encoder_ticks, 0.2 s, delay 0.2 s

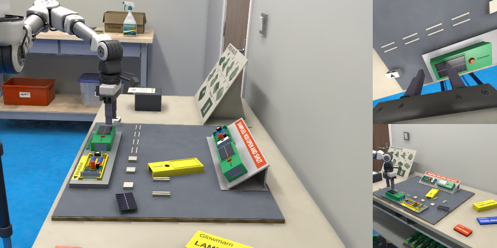R joints -90 105 94 140 83 76 -43, 532 104 905, 0 0 -100, -10 -99 0, 51. Torso joints 641. Base. Camera 696 -1172 1346, 6 94 -33, 100 -5 5
1030,3243,3120,3644,2995,2910,1554,51,641,0,0,2048

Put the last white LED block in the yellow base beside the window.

905,3227,3141,3531,2997,2918,1823,51,641,0,0,2048
